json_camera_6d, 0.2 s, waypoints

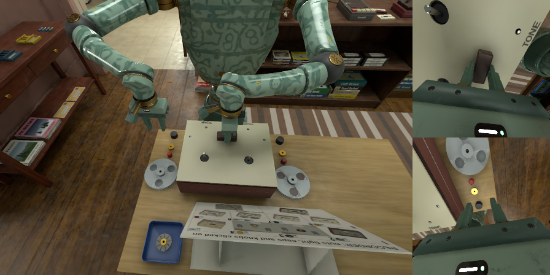R -180 -38 687, 2 60 80, -100 -6 7, 40. L 76 -6 682, 2 60 80, 8 -80 60, 30. Base. Camera 671, -3 -60 -80
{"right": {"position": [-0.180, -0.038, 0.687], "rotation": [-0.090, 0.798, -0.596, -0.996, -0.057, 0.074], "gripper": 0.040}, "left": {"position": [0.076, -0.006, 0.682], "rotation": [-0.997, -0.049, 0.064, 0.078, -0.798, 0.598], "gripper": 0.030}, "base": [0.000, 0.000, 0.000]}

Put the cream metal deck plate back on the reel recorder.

{"right": {"position": [-0.180, -0.039, 0.687], "rotation": [-0.090, 0.798, -0.596, -0.996, -0.057, 0.074], "gripper": 0.040}, "left": {"position": [0.077, -0.006, 0.683], "rotation": [-0.997, -0.048, 0.063, 0.076, -0.794, 0.603], "gripper": 0.015}, "base": [0.000, 0.000, 0.000]}
